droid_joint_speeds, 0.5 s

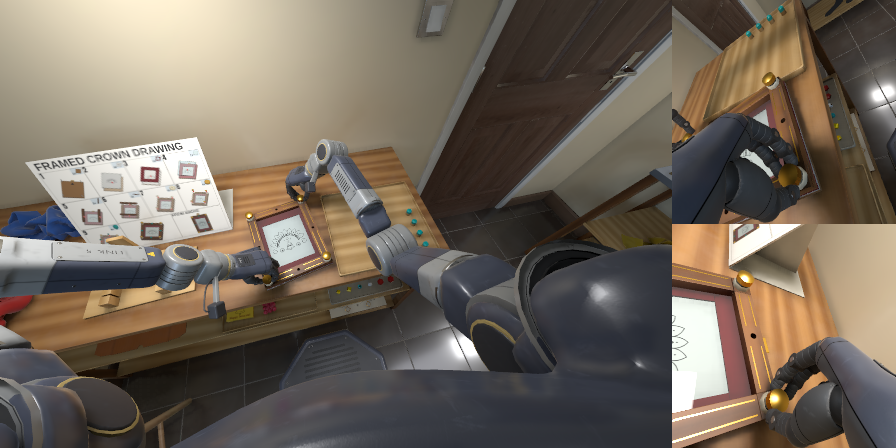R joints -8 47 -8 48 33 -69 -51, 621 -7 855, 0 0 -100, 50 87 0, 16, tips 16 31 125, 25 62 126, 6 61 125, -10 41 59, -21 41 54. L joints 44 98 -144 112 -5 0 78, 350 129 854, 1 0 -100, -31 95 -1, 14, tips 13 -32 124, 25 -63 125, 5 -60 125, -10 -41 58, -22 -41 53. Torso joints 620. Base. Head -13 57. Camera 102 -14 1467, 52 -12 -84, -22 -97 0

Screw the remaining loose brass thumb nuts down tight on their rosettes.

[0.00, 0.00, 0.00, -0.03, 0.00, 0.02, -0.02, 0.99, 0.002, 0.014, -0.008, 0.000, -0.005, -0.003, 0.000, -0.007, -0.003, -0.001, 0.001, -0.002, -0.001, 0.002, -0.005, -0.01, -0.03, -0.01, -0.03, 0.00, 0.00, -0.01, 1.00, -0.003, 0.001, 0.000, 0.000, 0.000, 0.000, 0.001, 0.000, 0.002, 0.000, -0.001, -0.002, 0.000, -0.001, -0.002, 0.000, 0.000, 0.000, 0.000, 0.00, 0.00]
